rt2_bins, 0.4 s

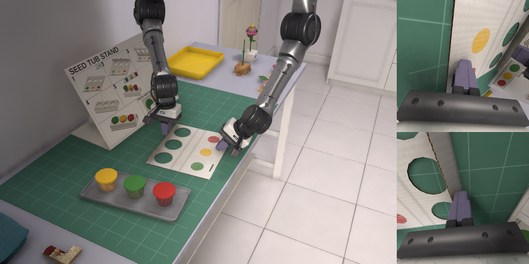R 297 -179 28, -1 -2 -100, -17 -98 2, 0. L 332 21 15, -12 -64 -76, -13 -75 65, 0. Base. Camera 1368 145 784, -81 -16 -57, -20 98 1

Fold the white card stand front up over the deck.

0 128 127 123 128 128 128 254 128 128 128 128 128 128 254 128 128 128
